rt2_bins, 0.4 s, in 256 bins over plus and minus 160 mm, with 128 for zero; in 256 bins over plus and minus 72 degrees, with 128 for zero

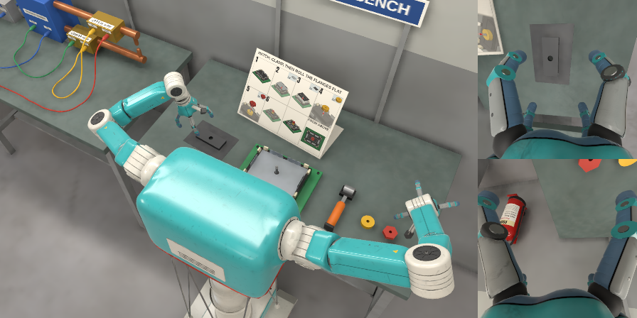R 389 -530 215, 55 -14 -82, 70 61 36, 126, tips 0 -92 110, 92 0 111, 0 92 111, -92 0 111. L 385 351 171, 15 -17 -97, -77 -64 -1, 116, tips 0 65 123, 64 0 123, 0 -64 123, -64 0 123. Base. Camera -478 -402 1522, 48 31 -82, 50 -87 -4

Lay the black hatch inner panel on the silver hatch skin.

0 128 128 128 128 128 128 0 128 128 128 128 128 128 128 128 128 128 128 128 159 113 74 143 140 128 21 128 128 128 128 128 128 128 128 128 128 128 128 128 128 128
